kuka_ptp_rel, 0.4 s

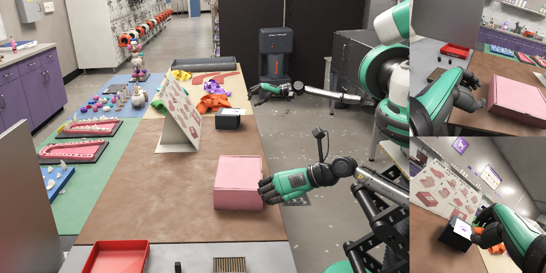R joints -16 45 37 95 91 -20 -40, 500 -596 932, 71 -9 -70, 69 -11 71, 26, tips 15 27 124, 21 67 125, 4 67 125, -12 68 122, -27 70 109. L joints -4 53 -2 135 30 -48 88, 483 187 938, 38 -67 -64, -89 -46 -4, 30, tips 15 -24 125, 21 -69 126, 4 -69 125, -13 -69 121, -27 -72 109. Torso joints 239. Base. Camera 564 1059 1476, 10 -91 -40, -99 -9 -5

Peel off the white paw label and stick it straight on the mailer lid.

R: PTP_REL {A1 20.00, A2 -20.47, A3 5.78, A4 -13.52, A5 18.70, A6 -14.62, A7 -44.99}
R: GRIP(26.0)
L: PTP_REL {A1 -0.04, A2 -0.01, A3 0.02, A4 0.06, A5 -0.05, A6 -0.03, A7 0.02}
L: GRIP(30.2)
